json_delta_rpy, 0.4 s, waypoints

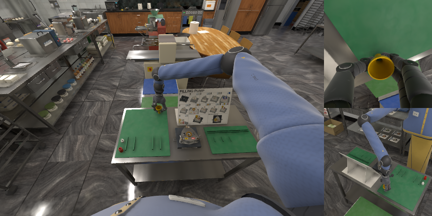R 818 -4 50, 0 0 -100, 52 86 0, 12, tips 0 -18 175, 15 17 177, -15 17 178. Base. Camera 139 -6 809, 68 -2 -73, -3 -100 0

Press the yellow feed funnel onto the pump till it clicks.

{"arm": {"position": {"x": -0.4, "y": -0.7, "z": 24.6}, "grip": 0.00, "thumb": {"thumb_x": 0.0, "thumb_y": 26.6, "thumb_z": -13.3}, "index": {"index_x": 0.0, "index_y": -21.1, "index_z": -8.7}, "middle": {"middle_x": 0.0, "middle_y": -22.4, "middle_z": -9.7}}}
